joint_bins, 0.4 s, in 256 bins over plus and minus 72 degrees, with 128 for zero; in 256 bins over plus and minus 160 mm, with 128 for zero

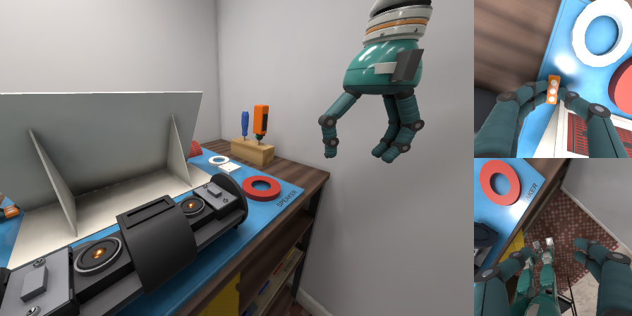R joints 84 75 -70 113 -83 87 -20, 415 -254 986, -1 0 -100, -23 -97 0, 66, tips 0 -42 145, 12 41 147, -12 41 147. L joints 67 54 -57 46 81 -80 145, 573 445 835, 2 0 -100, 79 -61 2, 14, tips 0 15 146, 12 -15 147, -12 -17 147. Torso joints 485. Base. Head -9 23. Camera 200 -15 1077, 91 -15 -39, -16 -99 0

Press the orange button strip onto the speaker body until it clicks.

128 128 128 128 128 128 128 133 128 128 128 128 128 128 128 128 128 128 139 131 144 130 121 129 1 128 128 128 128 128 128 128 128 128 128 128 128 128 128 128
